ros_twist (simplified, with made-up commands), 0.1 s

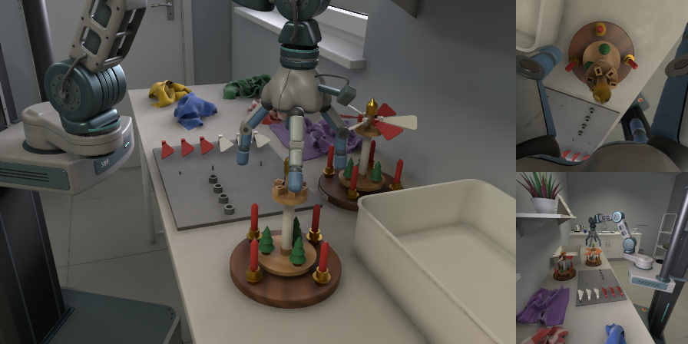R 615 -163 239, 0 -1 -100, -99 -16 1, 146, tips 0 -82 157, 124 0 138, 0 83 158, -124 0 138. Base. Camera 683 -854 563, -16 88 -45, 98 19 3

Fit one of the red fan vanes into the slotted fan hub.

twist: {linear: {x: -0.019, y: 0.058, z: 0.033}, angular: {x: 0.00, y: 0.00, z: 0.40}}
gripper: {position: 0.126}
thumb: {thumb_x: 0.000, thumb_y: 0.053, thumb_z: 0.005}
index: {index_x: 0.000, index_y: 0.000, index_z: 0.000}
middle: {middle_x: 0.000, middle_y: -0.051, middle_z: 0.006}
ring: {ring_x: 0.000, ring_y: 0.000, ring_z: 0.000}
cmd_vel: {linear: {x: 0.000, y: 0.000}, angular: {z: 0.00}}
